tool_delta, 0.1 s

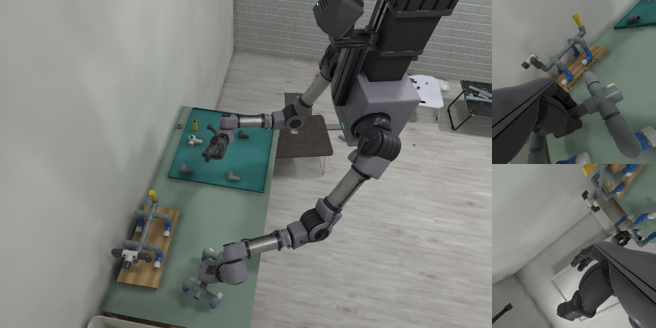R -106 1024 808, 5 -90 -44, -43 38 -82, 73, tips 15 3 124, 24 90 125, 5 91 125, -11 40 66, -27 38 60. L -94 1297 381, 0 100 0, 93 0 -36, 2, tips 15 -38 124, 21 -58 126, 5 -53 125, -12 -41 60, -27 -38 55. Base. Camera 1428, 2 82 57, 100 -3 0

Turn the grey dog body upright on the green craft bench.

R500500500500500500501t500500500i500500500m500500500r500500500l500500499 L510497499498500495498t500498499i500501500m500501499r500501502l500500502
